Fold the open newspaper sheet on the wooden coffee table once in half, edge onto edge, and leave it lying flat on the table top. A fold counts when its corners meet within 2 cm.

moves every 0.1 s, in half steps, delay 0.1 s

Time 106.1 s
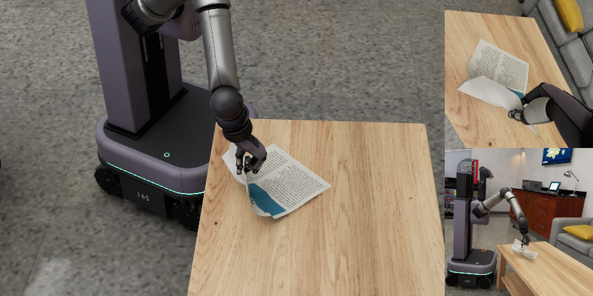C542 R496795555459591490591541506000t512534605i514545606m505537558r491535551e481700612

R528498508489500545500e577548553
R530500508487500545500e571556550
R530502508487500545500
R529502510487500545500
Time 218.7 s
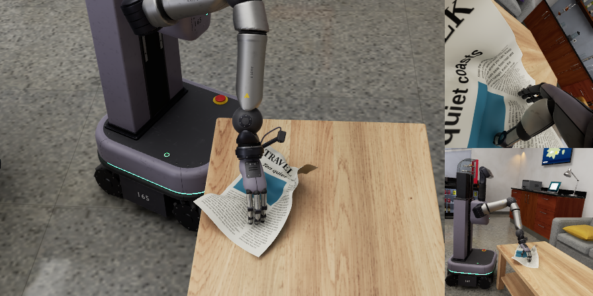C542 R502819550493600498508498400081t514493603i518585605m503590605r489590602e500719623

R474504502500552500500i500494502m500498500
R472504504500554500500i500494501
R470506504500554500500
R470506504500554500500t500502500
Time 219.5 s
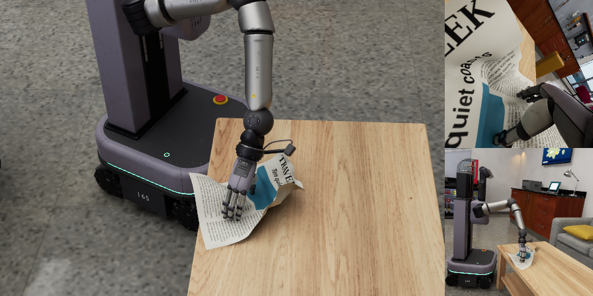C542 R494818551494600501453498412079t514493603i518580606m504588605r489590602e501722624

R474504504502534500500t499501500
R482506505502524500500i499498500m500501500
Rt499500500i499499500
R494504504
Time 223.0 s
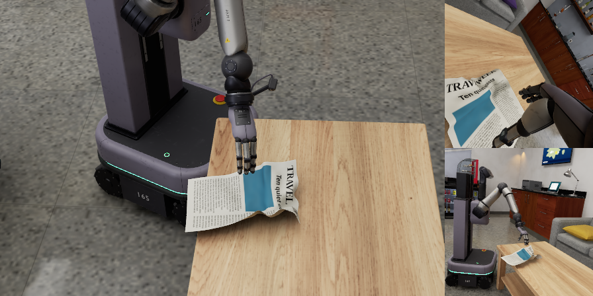C542 R498787559494600498515499401081t513490603i517589604m504589606r489590602e481690633

R521500487500502500500t500510501i500486501m500489500r500489500
R535504480500504500500t500512501i500485501m500489500r500489500
R546508473500506500500t500511501i500488500m500489500r500489499
R554512469498506500500i500489500m500489500r500489500
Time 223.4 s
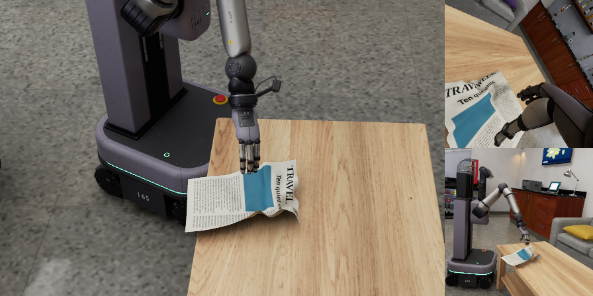C542 R502787557494600499513499401066t513498605i517575605m504579606r489580602e483692631

R556518467498506500500t500503499i500495500m500488500r500488500
R554528467498506500500t500503498i500495500m500495500r500495500
R550536469500506500500t500507499m500495500r500495500
R544544473500506500500t500502500i500499500m500499500
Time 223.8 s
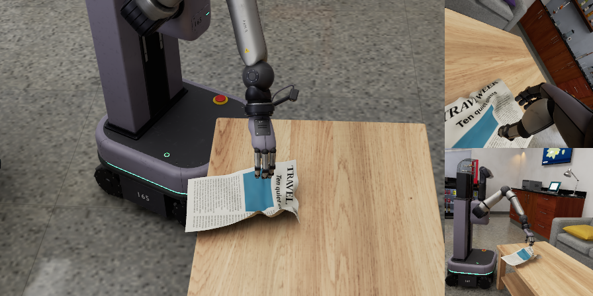C542 R511791551494600498510499400050t513505605i517567605m504569606r489569602e489699627

R537550478500506500500t500502500i500496500m500496499
R531558484498506500500t500503500i500499500m500499500
R525562487498506498500t500504500m500499500
R519566491498506498500t500501500
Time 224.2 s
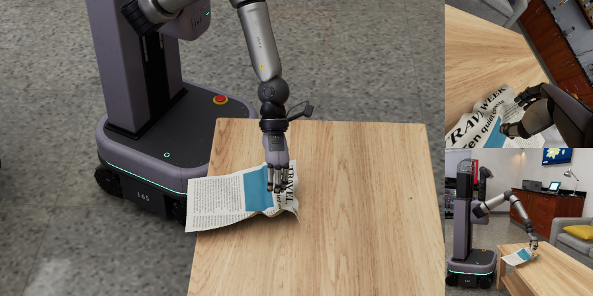C542 R517800548493600499506499400043t513509605i517565605m504566605r489566602e494709623

R512564493498506500500t500504500i500498500m500498500
R506556496t500502500i500501500m499500500
R502544498500504500500i500501500
R500526500m500501500
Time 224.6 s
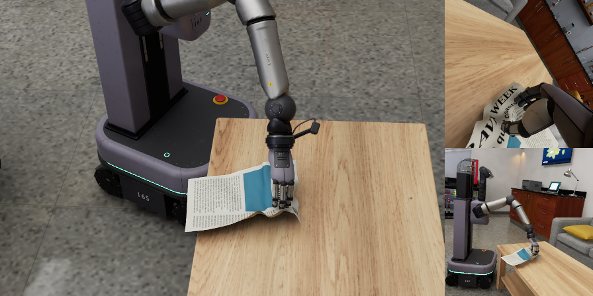C542 R519810546493600498503498400040t513512605i517565605m503565605r489566602e498717622

hold
hold
hold
Rt500501500
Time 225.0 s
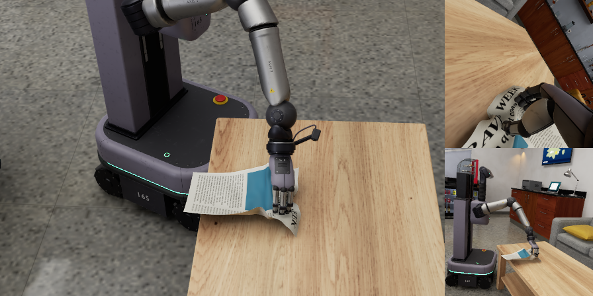C542 R519813546494600499502499400041t513512605i517566605m503566605r489566602e499719622

hold
hold
R500500502t500500499i500501500m500501500r500501500
R500506502t499490500i500509500m500509500r500509500
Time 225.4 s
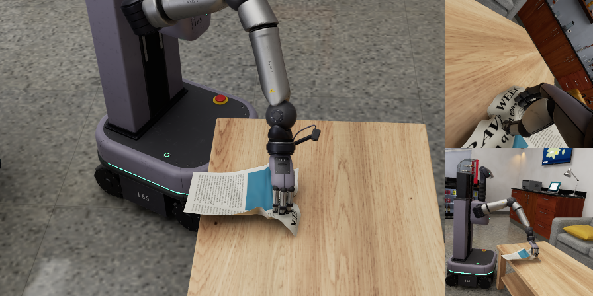C542 R519813546494600499502499400040t513513605i517566605m503566605r489566602e499719622

R500514502498498500500t499479499i500517500m500517500r500517500
R500520502t500474498i500519500m500522500r500518500
R500524502t501484498
R500526502t501494499i500510498r500508499
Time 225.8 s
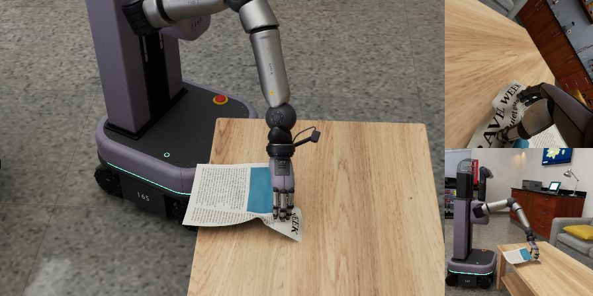C542 R519815546494600498503498400081t512491604i517584605m503585606r489584603e500721622

R500524502i500507497r500505499
R500518502i500504498
Rt500501500
Ri501501500
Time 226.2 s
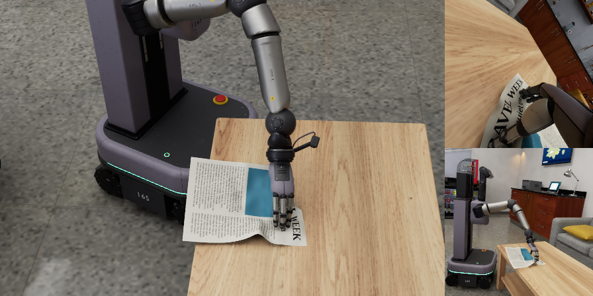C542 R519819547494600498503498400081t513489603i517589604m503590605r489590602e501724622

Ri500501500m500499500
R500502500t500502501
hold
hold
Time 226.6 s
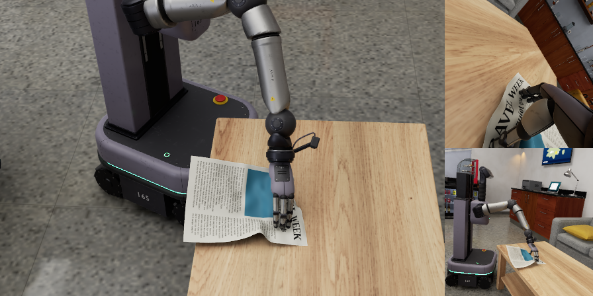C542 R519819546494600498503498400081t512488603i517589604m503590605r489590602e501724621

Rt501503501
hold
hold
Rt501503501
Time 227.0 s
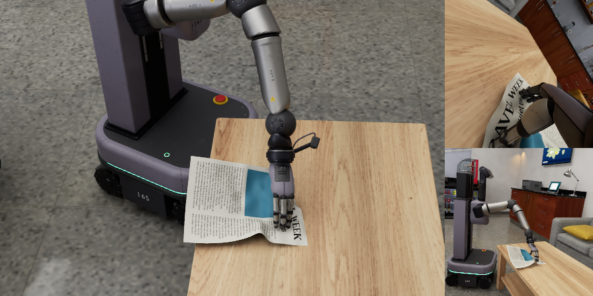C542 R519819546494600498503498400081t512488603i517589604m503590605r489590602e501724621

hold
hold
Rt501504501m501499500
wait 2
Rt502504501
hold
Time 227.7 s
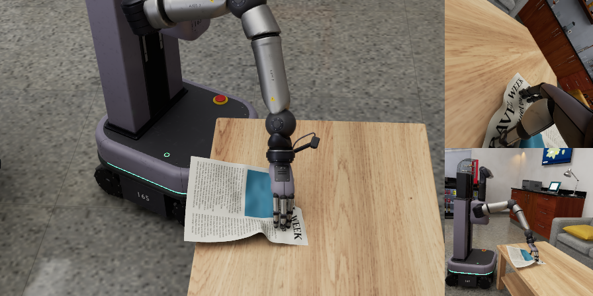C542 R519819546494600498503498400081t512489603i517589604m504590605r489590602e501724621

R500494502
R500482502
R500462502t501503501m500499501
R500442502m499500500
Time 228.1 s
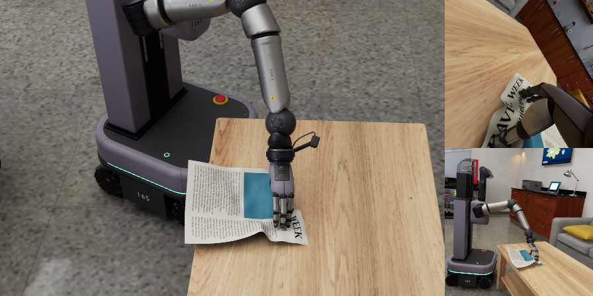C542 R519817547494600498503498400081t514492604i517589604m504589605r489590602e500722622

R498426502t499498500
R498416502t499497499e470434502
R498406500t499497499e464428504
R500404500
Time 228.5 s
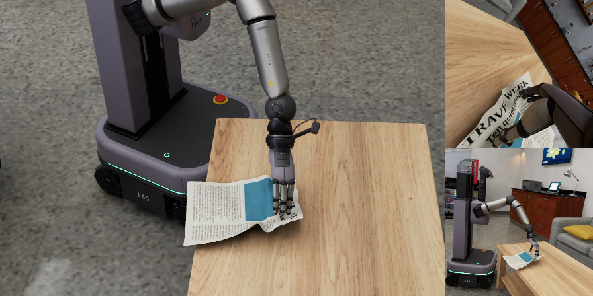C542 R519804547494600498503498400081t513490603i517589604m503590605r489590602e496712623

R500426502
hold
hold
hold
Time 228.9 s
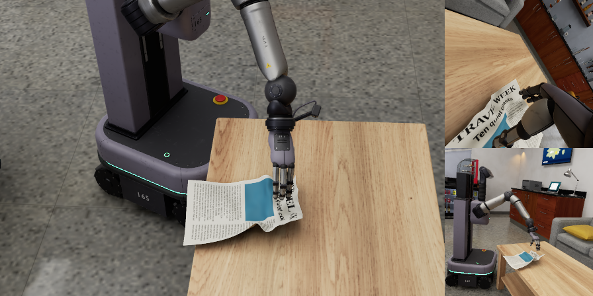C542 R519795547494600498503498400081t513490603i517589604m503590605r489590602e493706624

hold
hold
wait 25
R494498494t500507501i500497501m500496500r500496500
R489498485t500517501i500489501m500488500r500487500
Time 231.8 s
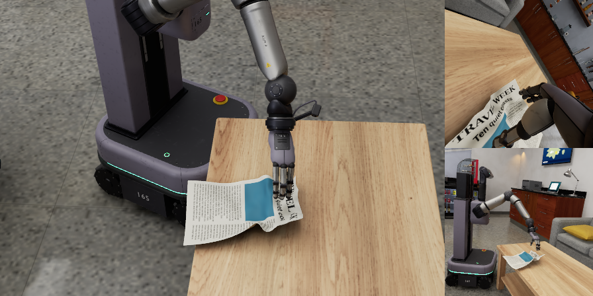C542 R519795547494600498503498400081t513491603i517588605m503589605r489589602e493706624

R479502475500502500500t500516501i500488501m500488500r500487500
R474506468t500513500i500490499m500488500r500487500
R470512464500502500500t500506500i500491499m500488500r500487500
R468518462500502500500t500506500i500490500m500489500r500494500
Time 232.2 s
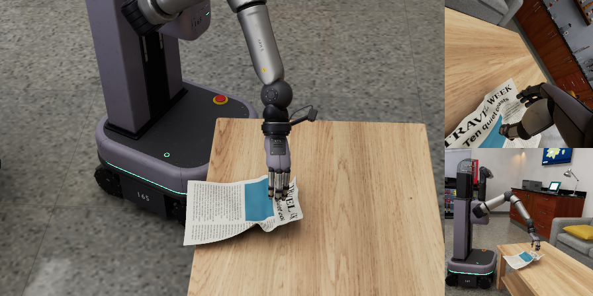C542 R515796542494600498502498400053t513508604i517574605m503573605r489572602e491706619

R472528466500504500500t500506500i500498500m500499500r500496500
R476534471t500507500i500499500m500502500r500498500
R479542477t500500501i500499500m500499500r500497500
R483544481500502498500t500501500i500496500m500496500
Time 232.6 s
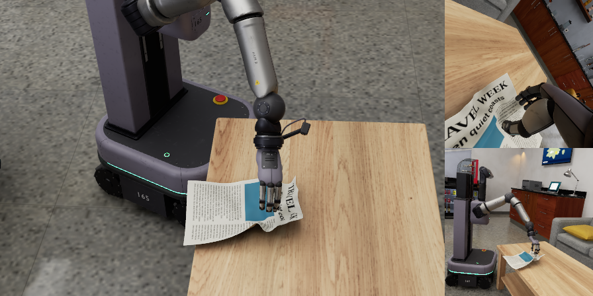C542 R511802536494600499501499400043t513514605i517569605m503570605r489567602e491710614

R489548487t500499500m500497500
R492548492t500503499i500499500m501500500
R496542496500502500500t500499500i501499500m500499500
R498534498t500499500
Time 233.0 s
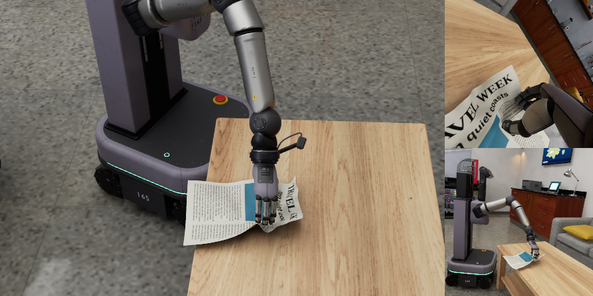C542 R509810534494600499500499400040t513515604i517566605m504567605r489566602e492716611

Ri500499500m500498500
hold
hold
hold
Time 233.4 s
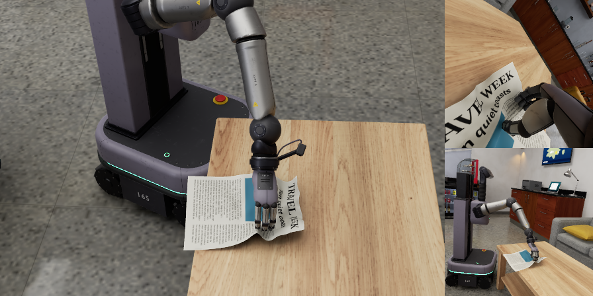C542 R509812534494600499499499400040t513513604i517566605m504566605r489566602e493718611

R500498502
hold
R500500502t500495500i500505500m500505500r500505500
R500508502t500486500i500514500m500514500r500514500
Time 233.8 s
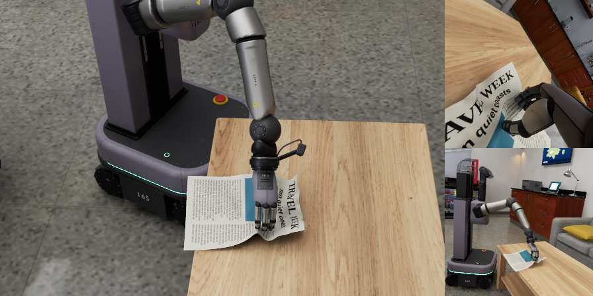C542 R509812534494600499499499400042t513512604i517566605m504566605r489567602e493718611

R500516502498500500500t500479500i500521500m500521500r500518500
R500522502t500481499i500518499m500519500r500516500
R500524502
R500526502r500507500
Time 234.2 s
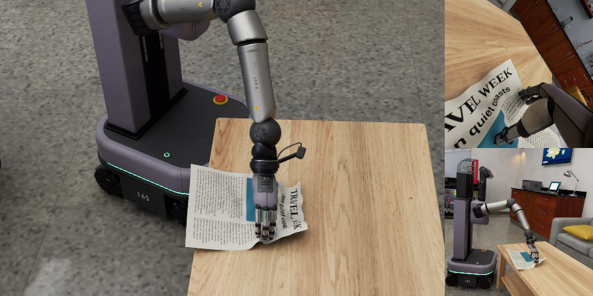C542 R509816534494600498499498400081t512491604i517588605m504588606r489586602e494721611

R498524502
R498516500
R500508500
hold
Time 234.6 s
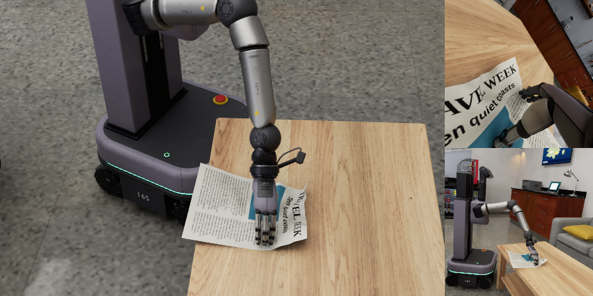C542 R509819534494600498499498400081t512489603i517589604m503589605r489591602e495724610

hold
hold
hold
Rt501500500
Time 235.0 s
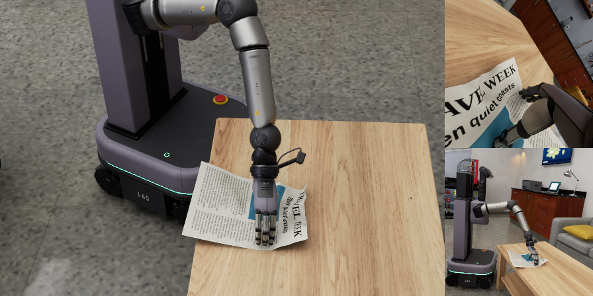C542 R509819534494600498499498400081t512489603i517589604m503589605r489591602e495724610

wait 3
Rt501501500
hold
hold
Rt501501500
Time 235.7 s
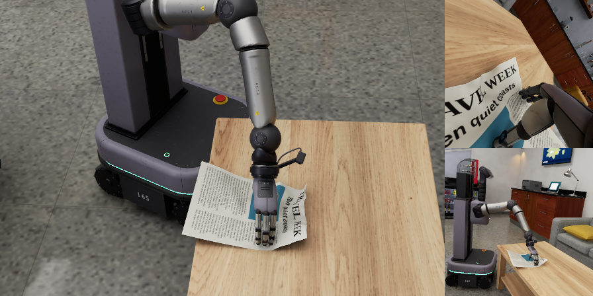C542 R509819534494600498499498400081t512489603i517589604m503589605r489591602e495724611

hold
Rt501502500
Rm500501500
R500500502t501503501
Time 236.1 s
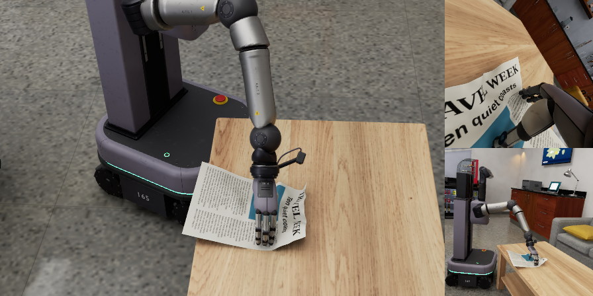C542 R509819534494600498499498400081t513490603i517589604m503590605r489591602e495724611

R498492502t501504501
R498480502
R498462500t501504501
R500442500t500498500m500499500
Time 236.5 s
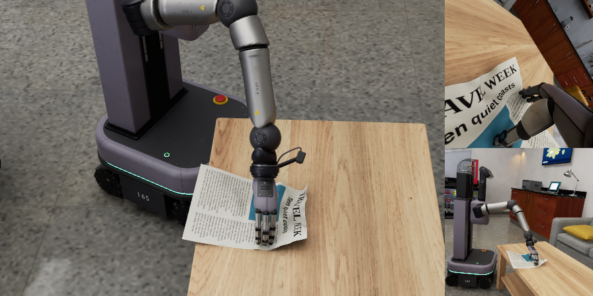C542 R509817534494600498499498400081t514493603i517589604m503591605r489591602e495722611

R500424502t499496500
R500410502
R500392502
R500388502
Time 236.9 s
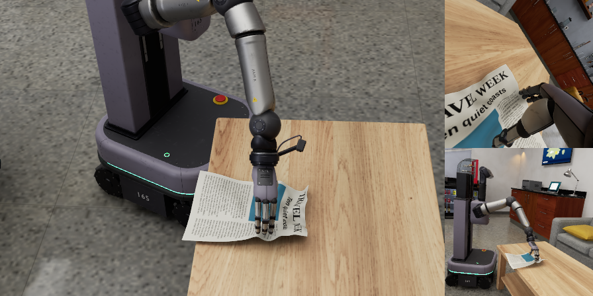C542 R509805534494600498499498400081t513490603i517589604m503590605r489591602e491712613

R500414502
hold
R500482502
hold
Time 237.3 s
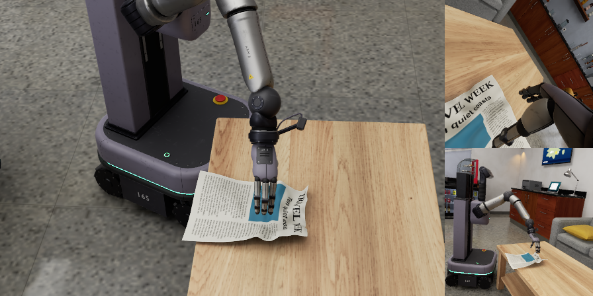C542 R509793534494600498499498400081t513490603i517589604m503590605r489591602e487705614

R500496502
Rt500501500i500499500m500499500r500499500
R496498502t500509501i500491501m500491500r500490500
R490498501500504500500t500512501i500486501m500488500r500488500
R482504503500506500500t500514500i500486500m500488500r500489500
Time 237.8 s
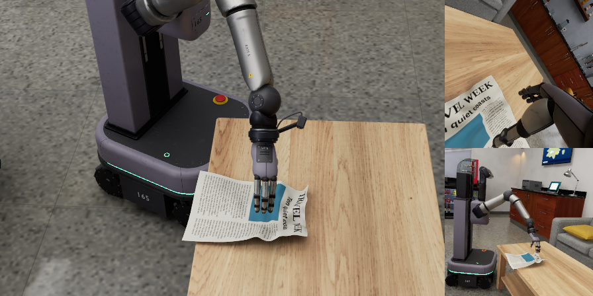C542 R509793534494600498499498400076t513495604i517583605m503585605r489585603e487705614

R474510504500508500500t499512500i500488500m500488500r500489500
R472518504500510502500t499511500i500494500m500488500r500489500
R474524504500510502500t500507500i500494500m500495500r500490500
R478530503500510500500t500505500m500495500r500495500
